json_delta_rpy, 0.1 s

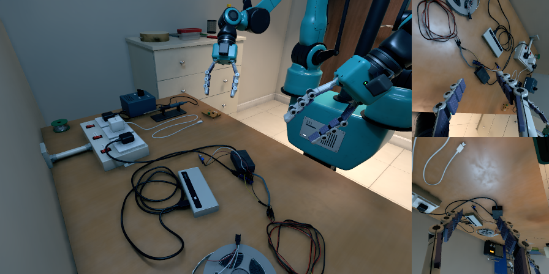R 507 -210 165, 44 37 -82, -64 77 0, 78. L 550 127 193, 38 -44 -81, 55 -60 58, 70. Camera 989 329 429, -52 -67 -53, -79 61 1

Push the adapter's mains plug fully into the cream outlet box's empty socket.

{"done": true}
